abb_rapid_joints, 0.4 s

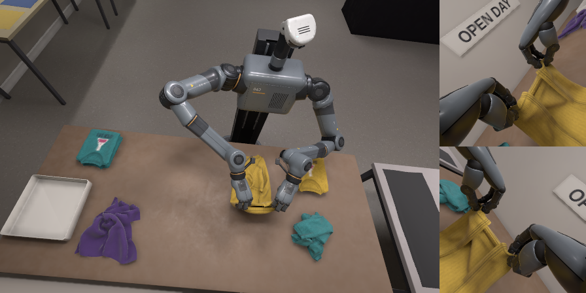R joints 92 69 -110 121 23 -39 87, 597 -84 170, 25 1 -97, 88 42 23, 0, tips 18 44 121, 25 58 124, 6 58 125, -13 52 121. L joints 31 39 -40 120 19 -72 37, 589 67 172, 24 -2 -97, -89 39 -23, 0, tips 18 -43 121, 25 -59 125, 6 -58 124, -13 -52 121. Torso joints 650. Base. Camera 846 -233 1085, -50 2 -87, -8 99 7
T_ROB_R: MoveAbsJ [92.1,68.7,-109.9,121.0,22.9,-39.1,87.5], vmax, fine, tool0;
T_ROB_R: g_MoveTo 0.0;
T_ROB_R: Set_thumb [17.6,43.6,121.2];
T_ROB_R: Set_index [24.5,58.3,124.4];
T_ROB_R: Set_middle [5.6,58.3,125.1];
T_ROB_R: Set_ring [-13.0,51.6,121.3];
T_ROB_L: MoveAbsJ [31.3,38.8,-40.0,119.8,19.5,-71.6,37.4], vmax, fine, tool0;
T_ROB_L: g_MoveTo 0.0;
T_ROB_L: Set_thumb [17.7,-43.0,121.2];
T_ROB_L: Set_index [24.6,-58.9,124.8];
T_ROB_L: Set_middle [5.6,-58.3,124.3];
T_ROB_L: Set_ring [-13.0,-52.1,121.2];
Set_torso [649.9];
Set_base [0.0,0.0,0.0];

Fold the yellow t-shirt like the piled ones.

T_ROB_R: MoveAbsJ [91.6,76.5,-110.0,134.5,14.3,-46.6,91.0], vmax, fine, tool0;
T_ROB_R: Set_thumb [19.9,62.5,111.9];
T_ROB_R: Set_index [23.6,42.8,118.3];
T_ROB_R: Set_middle [5.6,48.6,120.8];
T_ROB_R: Set_ring [-13.1,51.6,121.3];
T_ROB_L: MoveAbsJ [25.6,42.5,-40.6,133.3,12.9,-75.6,41.1], vmax, fine, tool0;
T_ROB_L: Set_thumb [20.5,-62.8,111.9];
T_ROB_L: Set_index [23.6,-42.2,118.3];
T_ROB_L: Set_middle [5.6,-51.3,121.0];
T_ROB_L: Set_ring [-13.1,-52.0,121.2];
